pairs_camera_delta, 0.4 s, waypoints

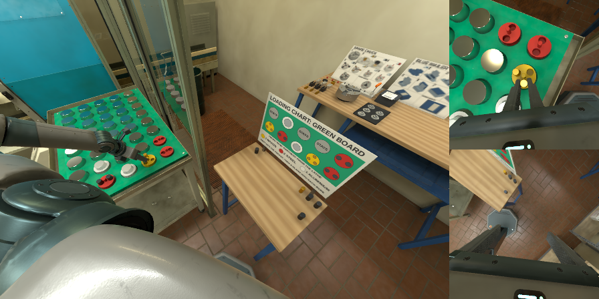R 444 160 229, 0 64 77, 91 33 -27, 128. L -446 53 851, 12 32 94, 95 24 -20, 19. Base. Head 25 50. Camera 763, 0 -64 -77

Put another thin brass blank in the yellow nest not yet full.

R: position x=+0 y=+0 z=+0 rotation rx=-0.1 ry=+0.1 rz=+0.0 | L: position x=+0 y=+8 z=+9 rotation rx=-0.1 ry=+0.2 rz=+0.3 grip=-19 | base forward=+0 left=+0 turn_left=+0.1 | head pan=+0.2 tilt=+0.1
